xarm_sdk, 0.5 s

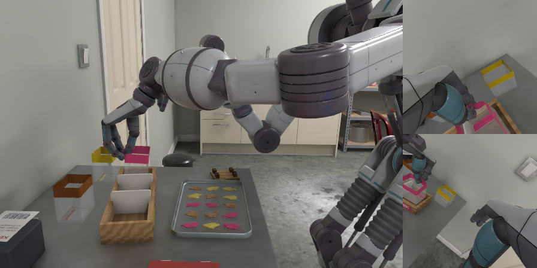R 667 -190 209, 0 0 -100, 100 0 0, 119, tips 21 -14 152, 30 130 154, 6 130 155. L 851 90 125, -1 0 -100, -100 6 1, 0, tips 21 -46 154, 30 -63 155, 6 -61 155. Base. Camera 713 1006 418, -10 -96 -26, -99 10 0
right.set_servo_cartesian([667.4, -189.5, 209.1, -180.0, 0.0, 90.0])
right.set_gripper_position(850)
right.move_thumb(21.3, -13.5, 151.9)
right.move_index(30.0, 129.6, 153.6)
right.move_middle(5.7, 130.2, 154.5)
left.set_servo_cartesian([850.6, 90.0, 125.0, 179.5, -0.2, -93.2])
left.set_gripper_position(0)
left.move_thumb(21.2, -46.2, 153.9)
left.move_index(30.1, -63.3, 155.1)
left.move_middle(5.8, -60.8, 154.7)
base.move(0.0, 0.0, 0.0)

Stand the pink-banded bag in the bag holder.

right.set_servo_cartesian([667.1, -189.3, 209.5, -180.0, 0.0, 90.0])
left.set_servo_cartesian([854.8, 89.2, 97.8, 179.7, -0.2, -93.2])
left.move_thumb(22.1, -55.0, 151.4)
left.move_index(29.6, -58.1, 153.7)
left.move_middle(6.1, -58.4, 153.2)
base.move(0.0, -0.1, 0.0)
